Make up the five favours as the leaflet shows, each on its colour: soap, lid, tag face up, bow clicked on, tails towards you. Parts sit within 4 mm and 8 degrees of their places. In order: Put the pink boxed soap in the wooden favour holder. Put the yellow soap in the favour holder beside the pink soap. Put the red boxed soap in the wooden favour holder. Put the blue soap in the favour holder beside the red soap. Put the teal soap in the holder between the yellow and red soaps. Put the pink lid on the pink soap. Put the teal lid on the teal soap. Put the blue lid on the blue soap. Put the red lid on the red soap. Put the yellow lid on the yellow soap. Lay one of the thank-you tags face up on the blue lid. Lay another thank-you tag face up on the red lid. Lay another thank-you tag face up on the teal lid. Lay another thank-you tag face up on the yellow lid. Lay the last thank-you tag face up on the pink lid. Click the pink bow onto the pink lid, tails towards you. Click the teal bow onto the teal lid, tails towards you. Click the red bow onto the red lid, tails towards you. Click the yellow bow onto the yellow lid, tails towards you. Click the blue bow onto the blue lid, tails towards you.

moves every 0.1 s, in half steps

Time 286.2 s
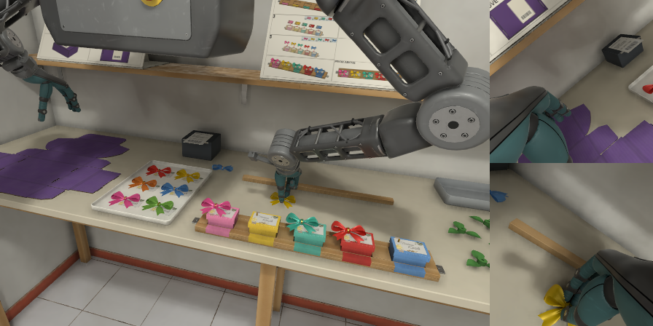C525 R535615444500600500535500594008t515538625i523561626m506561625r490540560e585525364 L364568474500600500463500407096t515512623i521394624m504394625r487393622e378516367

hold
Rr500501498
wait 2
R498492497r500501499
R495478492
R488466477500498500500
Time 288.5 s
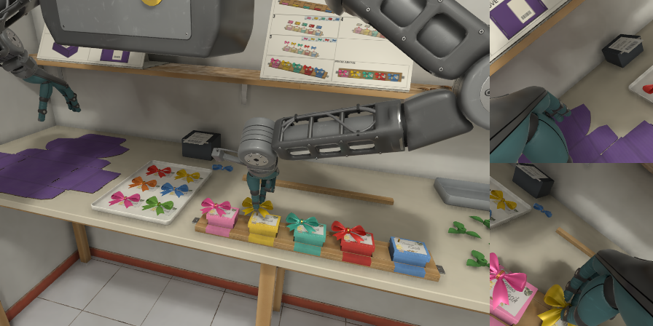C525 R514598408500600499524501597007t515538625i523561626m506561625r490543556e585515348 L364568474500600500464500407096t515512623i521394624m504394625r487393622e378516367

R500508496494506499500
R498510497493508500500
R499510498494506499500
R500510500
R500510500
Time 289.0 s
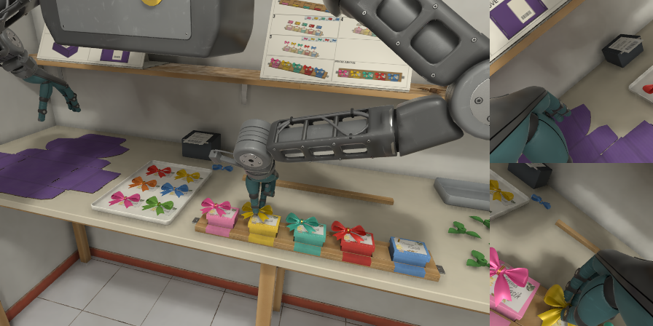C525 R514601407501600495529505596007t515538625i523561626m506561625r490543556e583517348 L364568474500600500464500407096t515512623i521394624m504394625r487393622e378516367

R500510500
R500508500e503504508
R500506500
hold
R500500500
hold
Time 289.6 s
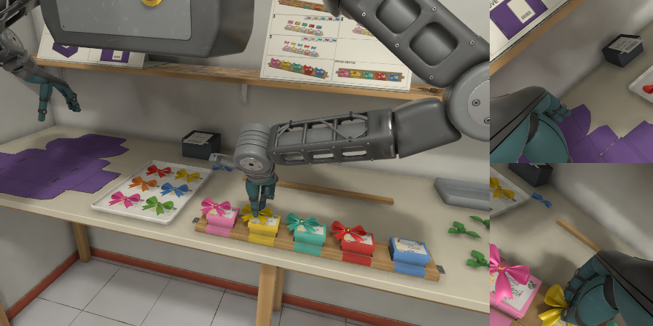C525 R514602407501600495529504596007t515538625i523561626m506561625r490543556e583518349 L364568474500600500464500407096t515512623i521394624m504394625r487393622e378516367

hold
R500504500
R500508500
R500510500t501518493
R500512500
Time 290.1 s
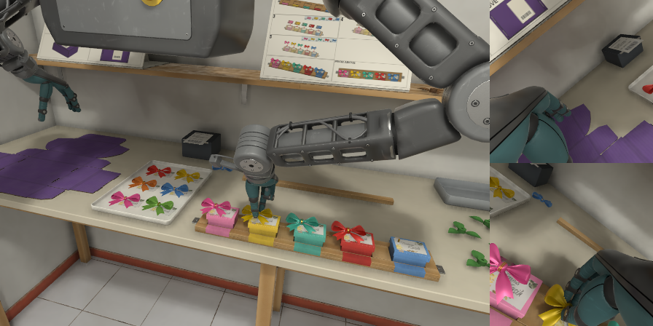C525 R513603407501600495529504596007t514538625i523560626m506561625r490543556e583519349 L364568474500600500463500407096t515512623i521394624m504394625r487393622e378516367

R500514500
R500514500
R502516499
Rt503519493
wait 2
R502512499
R502508499
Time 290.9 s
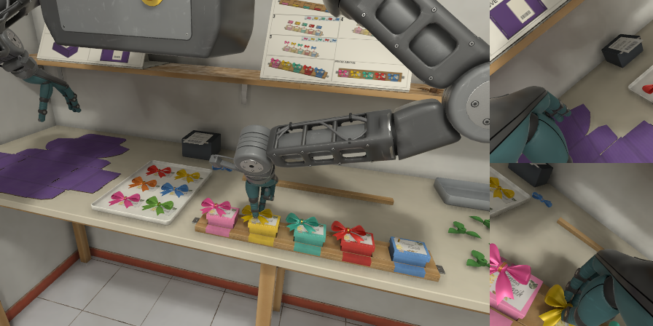C525 R513603407500600495529504596007t514538625i523560625m506560625r490543556e583519349 L364568474500600500464500407096t515512623i521394624m504394625r487393622e378516367

R502502499
R502496499
R500494500
R500494500
R500496500
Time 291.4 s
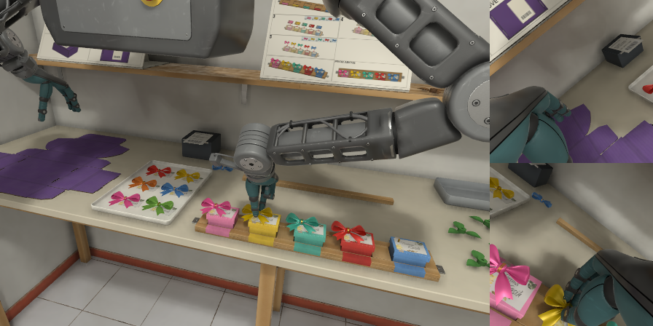C525 R514602407501600495529505596007t515538625i523560625m506561625r490543556e583518349 L364568474500600500464500407096t515512623i521394624m504394625r487393622e378516367

hold
hold
R500506500
R500510500t501514495i499493498m500493498
R500508500t500505498i500498499m500498499
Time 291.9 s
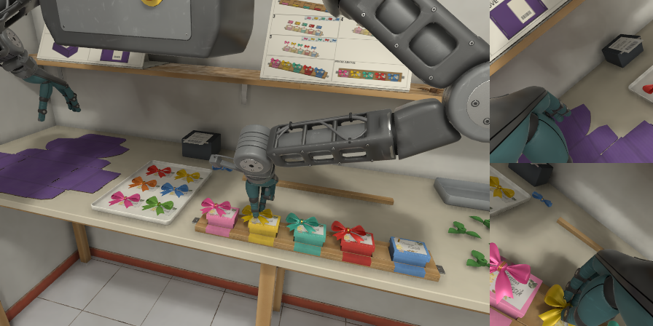C525 R514603407501600495529504596007t514538625i523560626m507561625r490543556e583519349 L364568474500600500463500407096t515512623i521394624m504394625r487393622e378516367

Rt500499500i500501500m500501500
Rt500497500i500503500m500503500
Rt500495500i500505500m500505500
Rt500484500i500513500m500513500r500498504
Rt501482500i500514500m500509500r500499505
Rt501482500m500504500r500500507
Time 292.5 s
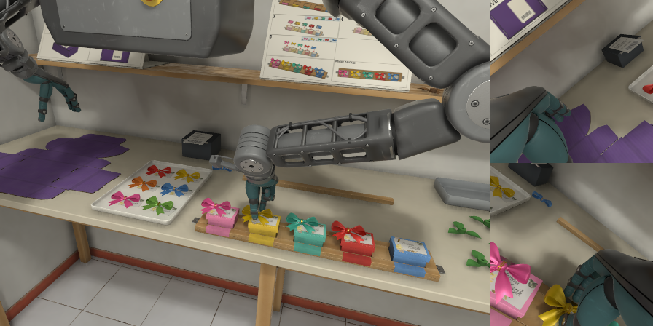C525 R514603407501600495529505596031t515526624i523572626m507572625r490541559e583519349 L364568474500600500464500407096t515512623i521394624m504394625r487393622e378516367

Rt501491499i500499500m500498500r500499506
Rt500500499r500499505
Rt500505500i500495500
hold
Rr500500501
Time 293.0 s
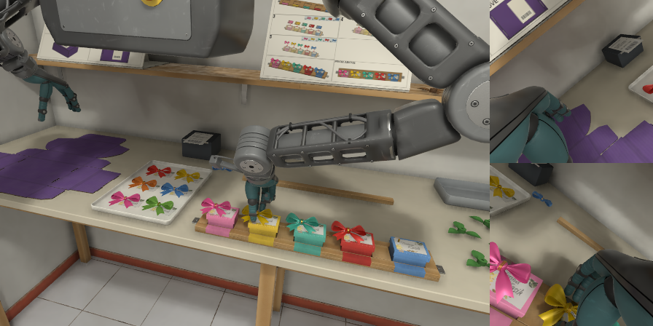C525 R514603407501600495529505596034t515522624i523571626m507570625r490541565e583519349 L364568474500600500463500407096t515512623i521394624m504394625r487393622e378516367

hold
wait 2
R500498500
R500488500
R500476500
R500470500
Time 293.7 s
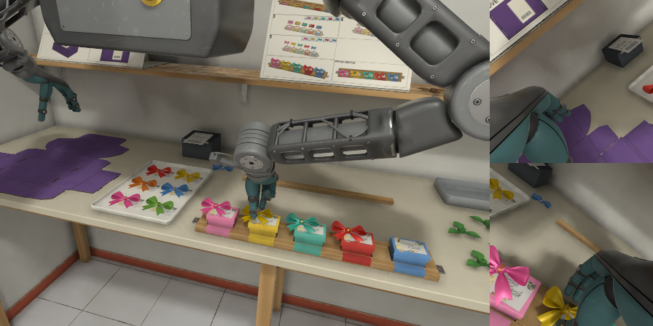C525 R514601407501600495529504596033t515523624i523571626m507570625r490541566e584518349 L364568474500600500463500407096t515512623i521394624m504394625r487393622e378516367

R500470500
R500482500
hold
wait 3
Ri500501500
Rt499492502i499510502m499491494
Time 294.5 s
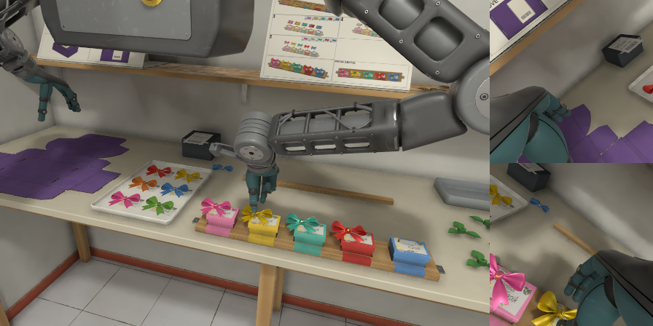C525 R514597407501600495529504596033t515523624i523571626m507570625r490541566e585516349 L364568474500600500463500407096t515512623i521394624m504394625r487393622e378516367

Rt499480502i496523502m498478478
Rt500470499i494528499m499474459
Rt500473497i494524496m502482460
Ri495514496
Rt500492498m500500487
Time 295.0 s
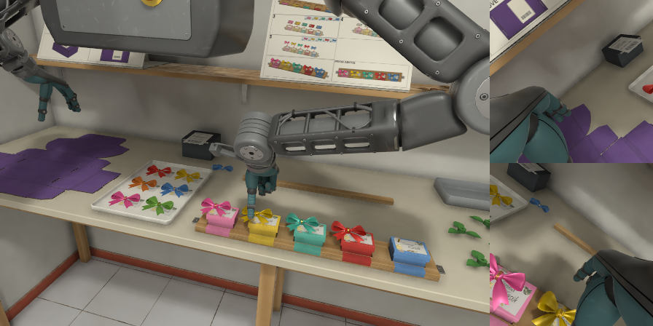C525 R514597407501600495529505596069t515489623i516605624m506542579r490541566e585516349 L364568474500600500463500407096t515512623i521394624m504394625r487393622e378516367

hold
hold
R495498515t500517502i500488502
R489498535
R484498557500498500500t500515501i500488501
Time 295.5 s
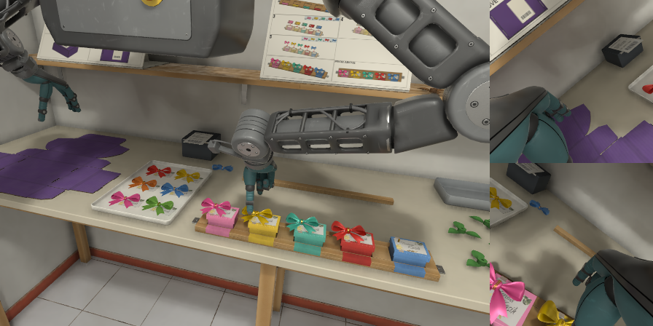C525 R512596412501600495529505596052t515502625i515595626m506543575r490541566e583519350 L364568474500600500463500407096t515512623i521394624m504394625r487393622e378516367

R481498571501496502500t500510500i500489500
R476496586501496502500t500510500i500489500e475552542
R472498598502496499500t500513500i500489500e467562552
R470500606502496499500t500511500i500489500e461562558
R469502605503494501500t500509500i500489500e461556562
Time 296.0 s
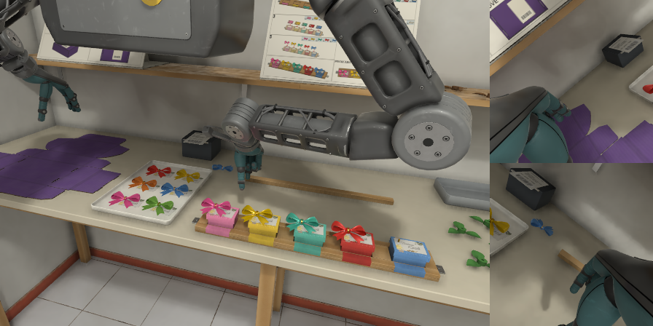C525 R505596437501600496525504597028t515518625i515578626m506543575r490541566e575533361 L364568474500600500464500407096t515512623i521394624m504394625r487393622e378516367

R471506604503494501500t500498500i500498500
R474510604503496501500t501505499i501493499m500500498r500500499
R471514604503496501500t500504500i500495500m500501500r500499500
R471516604503494501500t500507499i500492499m500500499
R473520603t499502500i499498500m500500501r500500501e459526578
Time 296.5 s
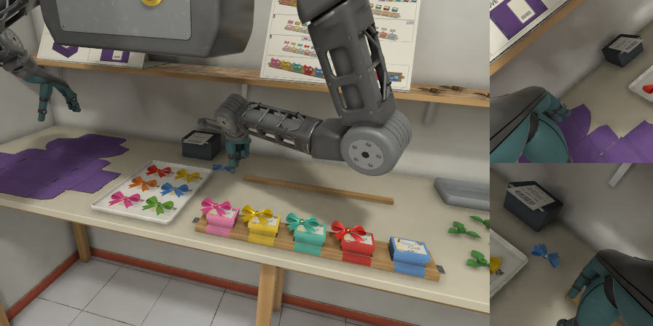C525 R498600464501600498520502598018t515524624i516569625m506544574r490540566e564545379 L364568474500600500464500407096t515512623i521394624m504394625r487393622e378516367

R473522603503496501500t500505499i500495499m500499500r500500499e460518580
R472524598503496501500t500499500i500501500m500500501r500501500
R475524592503496501500
R479522575501496502500r500500501
R484518560501496502500
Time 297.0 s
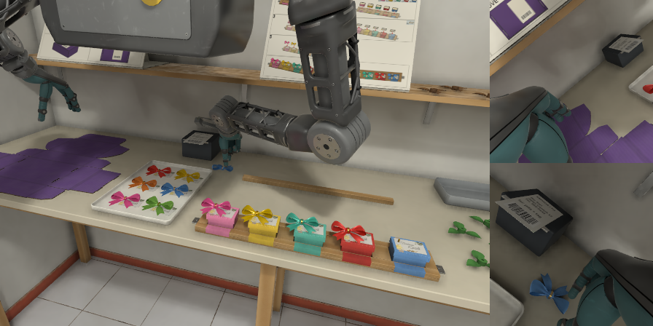C525 R491606488500600499517501599018t515524624i516570625m506543574r490541566e553549398 L364568474500600500464500407096t515512623i521394624m504394625r487393622e378516367

R489514542
R494508528
R497504514
R500502504502500499500
hold
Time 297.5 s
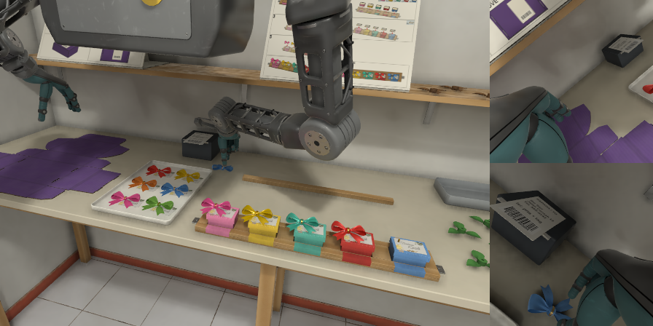C525 R490608493500600500516500599018t515523624i516570625m506543574r490540566e549549403 L364568474500600500463500407096t515512623i521394624m504394625r487393622e378516367

hold
hold
hold
R489504502500498500500
R482512505
R483522503
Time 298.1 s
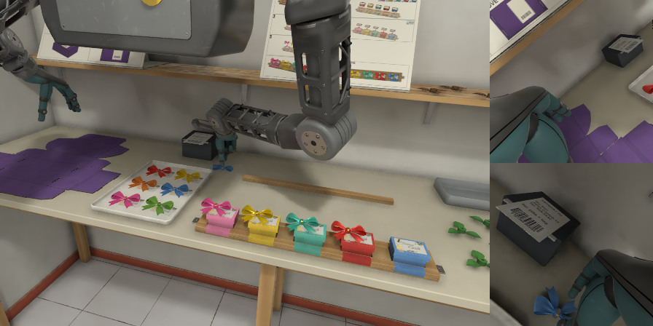C525 R487610494500600500515500599018t515523624i516570625m506543574r490540566e548549404 L364568474500600500463500407096t515512623i521394624m504394625r487393622e378516367

R493530500
R497528499
R498518501e500500504
R500510500
hold
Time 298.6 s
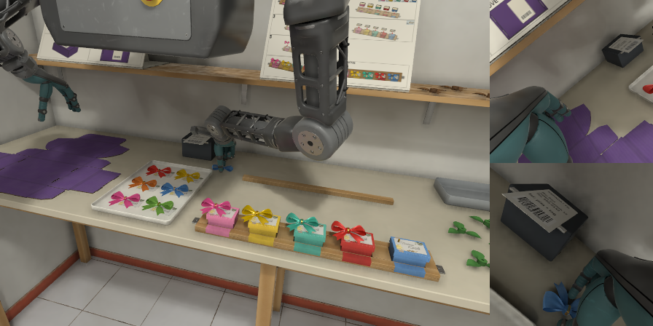C525 R487615494500600500515500599018t515523624i516570625m506543574r490540566e546550405 L364568474500600500464500407096t515512623i521394624m504394625r487393622e378516367

hold
R500500500t500505500i499497500
hold
Ri500497500
Rt500504500i500496500
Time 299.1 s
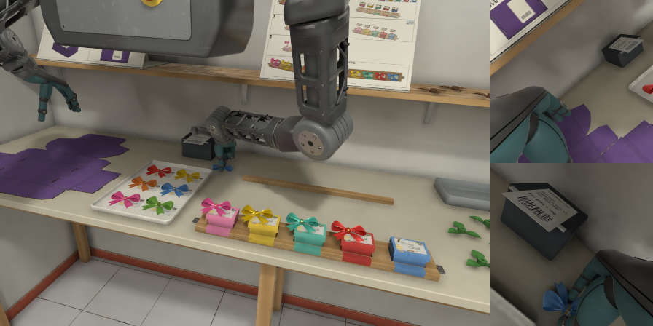C525 R487615494500600500515500599013t515528624i515567625m506543574r490540566e546550404 L364568474500600500463500407096t515512623i521394624m504394625r487393622e378516367

Rt500504500i500496500
hold
Rt500504500i500496500
Rt500504500i500496500
Rt500504500i501496500
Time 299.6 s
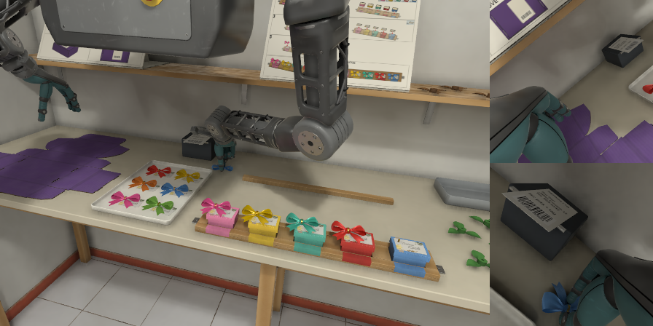C525 R487615494500600500515500599005t515533624i515562625m506543574r490540566e546550405 L364568474500600500463500407096t515512623i521394624m504394625r487393622e378516367

Rt500504500i501496500
Rt499500500i501495500
Rt500499500i500495500
Ri500494500
Ri500493500
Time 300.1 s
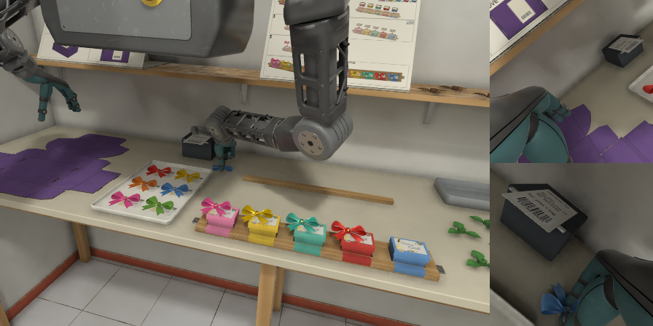C525 R487615494500600500515500599004t515531625i516558626m506543574r490540566e546549405 L364568474500600500463500407096t515512623i521394624m504394625r487393622e378516367

Ri501493499
Rt500506499i501494498
Rt501513496i502489495m500500498r500500498
Rt502519494i503483493m500500497r500500497
Rt502520493i503482492
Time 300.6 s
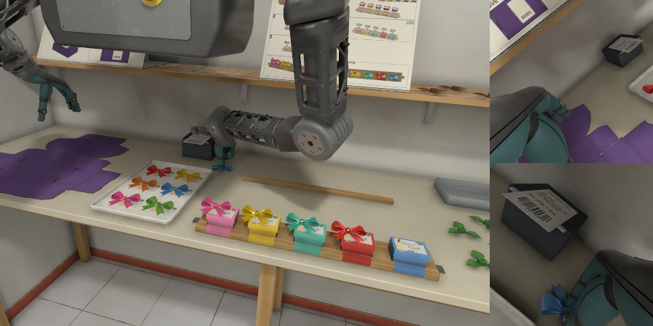C525 R487615494500600500515500599002t515533624i516555626m506544572r490540564e546550404 L364568474500600500464500407096t515512623i521394624m504394625r487393622e378516367

Rt502516495i503485494m500500497r500500497
Rt501514496i502487495m500500497r500500497
Rt502516495i503485494m500500497
Rt501514496i502487495m500500497r500500497
Rt501509497i501492497m500500497
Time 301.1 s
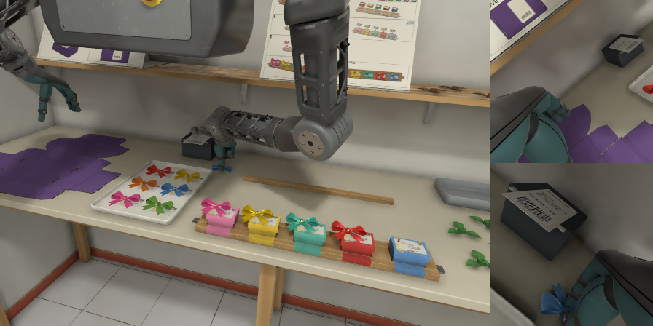C525 R487615494500600500515500599002t515533625i516555626m506544568r490540560e546550404 L364568474500600500463500407096t515512623i521394624m504394625r487393622e378516367

Rm500500497r500501497
Rm500500497
R500502500t501509498m500500497r500501498
hold
R500498500t501510498i501491497m500501498r500501499
R500484500t501512496i502489496
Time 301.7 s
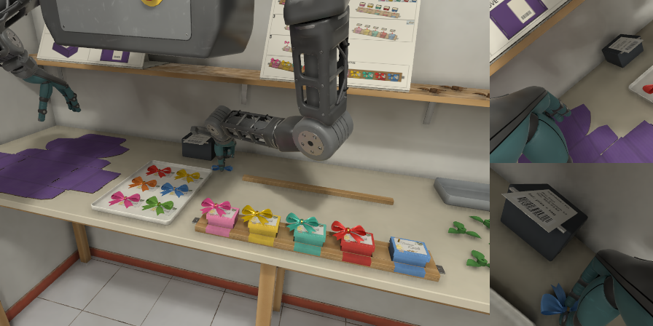C525 R487614494500600500515500599002t515532625i516555626m506544564r490542557e546550404 L364568474500600500463500407096t515512623i521394624m504394625r487393622e378516367

R500466500t501510497i501491497r500501499
R500444500i501492497
R502430499500498500500t501507498
R515430486500490500500e542486495
R534442471500482500500
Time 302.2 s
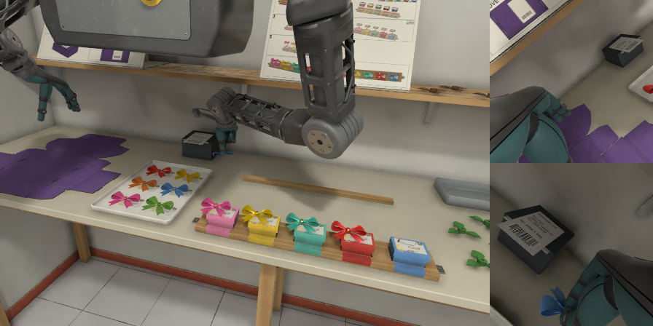C525 R488600493500600500512500599002t515533624i516555625m506545563r490543556e551548404 L364568474500600500463500407096t515512623i521394624m504394625r487393622e378516367

R554472454498472501500t501509498i502491497
R563502446498466501500t501511497i502489496
R567516441500462500500t501512497i502488496
R569518440500462500500t501514496i502486495
R569518440498462501500t502512496i502488495
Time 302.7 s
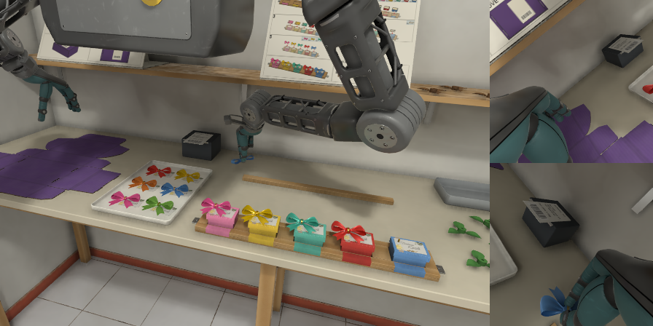C525 R506599477500600500478500598001t514534624i516555626m506545563r490543556e574538391 L364568474500600500463500407096t515512623i521394624m504394625r487393622e378516367

R570516442498462501500t502513496i503486494e581430463
R568516443500462500500t502514496i502485494e574426467
R570518442500462500500t502516495i502484493
R569518440498462501500t502517494i502483493
R569516440498462501500
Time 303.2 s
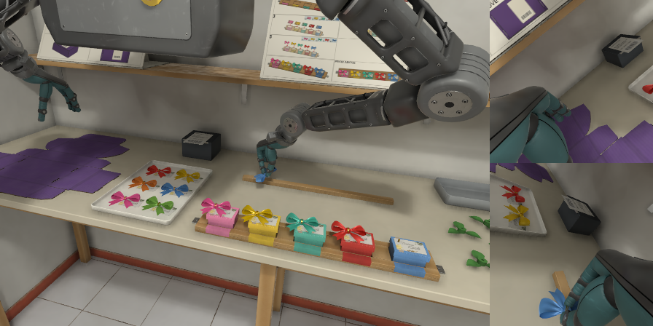C525 R522603463500600500448500586001t514534624i516554625m506545563r490543556e592519382 L364568474500600500463500407096t515512623i521394624m504394625r487393622e378516367

R568516443497462499500t503517494
R566518444497464499500
R561518447498466501500
R555516453500470500500
R550516459500472500500
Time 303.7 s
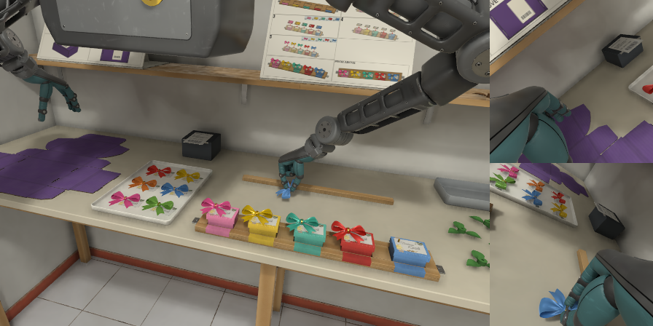C525 R540608447500600500423500563000t515534624i516555625m506545563r490543556e601502380 L364568474500600500463500407096t515512623i521394624m504394625r487393622e378516367

R547516458498474501500
R541514464500476500500
R531510471500482500500
R517510482498488501500
R507514493
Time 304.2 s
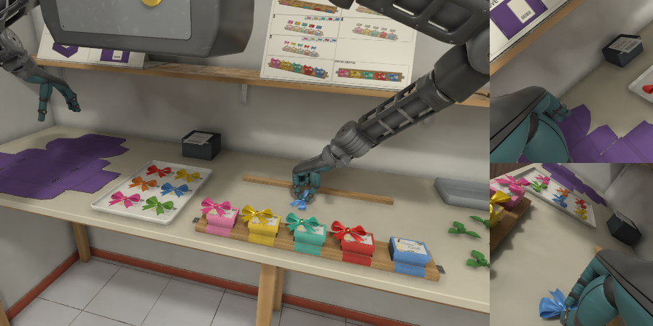C525 R549612440500600500413500550000t515534624i516555625m506545563r490543556e602498378 L364568474500600500463500407096t515512623i521394624m504394625r487393622e378516367

R500518500
R500520500
R500516500t503515495i503485494
R500510500t502510497i502490496m500500499r500501499
Rt501512496
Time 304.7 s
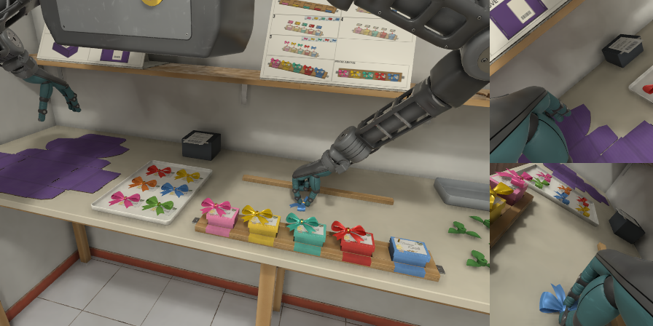C525 R549615440499600500413500550002t516533624i518553625m506545563r490543556e601500379 L364568474500600500463500407096t515512623i521394624m504394625r487393622e378516367

Rt501514496i501488496
Rt501517495i501487495
Rt501510497i501492497
Rt500502499i500499499
Rt501498500i501502500
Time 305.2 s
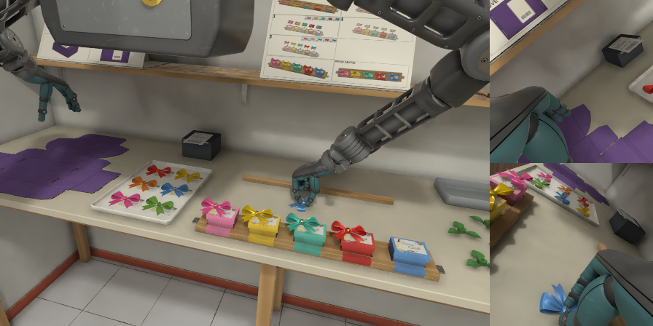C525 R548615440499600499413500550002t515532625i517553625m506545562r490544555e601500379 L364568474500600500464500407096t515512623i521394624m504394625r487393622e378516367

Rt500496500i500504500
Rt500493500i499511500m500500502r500499502
Rt500490499i498517500m500500504r500498506
R499502498t500490500i498519501m500499508r500497507
Rt500491500i498516501m500499505r500498507
